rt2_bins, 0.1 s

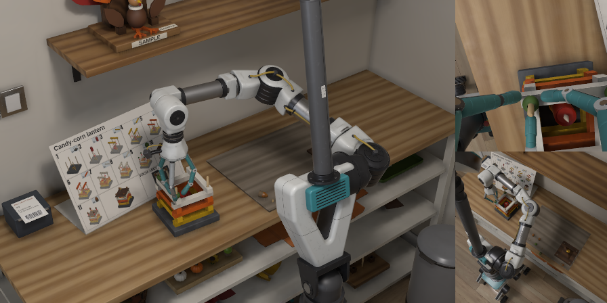R 414 264 151, 0 0 -100, 77 -64 0, 29, tips 0 -21 200, 18 11 199, -18 10 199. Base. Camera -1100 1053 1482, 69 -45 -57, -54 -84 0

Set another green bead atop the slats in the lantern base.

0 128 126 143 128 128 128 212 128 128 128 128 128 128 128 128 128 128 128 128
